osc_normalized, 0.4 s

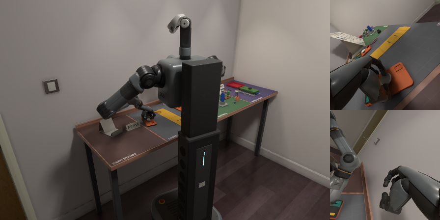R 524 11 284, 18 30 -94, 38 86 35, 5, tips 17 31 108, 25 61 109, 6 44 75, -13 40 66. L 402 90 21, 0 -1 -100, -5 100 -1, 11, tips 17 -27 107, 26 -63 106, 6 -45 63, -14 -43 56. Base. Camera -1010 665 793, 81 -41 -41, -46 -89 -1

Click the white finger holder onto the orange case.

[0.000, 0.000, 0.000, 0.000, 0.000, 0.000, 0.90, 0.000, 0.000, 0.000, 0.000, 0.000, 0.000, 0.000, 0.000, 0.000, 0.000, 0.000, 0.000, -0.002, 0.011, -0.059, 0.000, 0.000, 0.000, 1.00, 0.001, -0.030, -0.010, -0.001, 0.027, -0.004, 0.000, 0.000, 0.000, 0.000, 0.000, 0.000, 0.000, 0.000, 0.001]
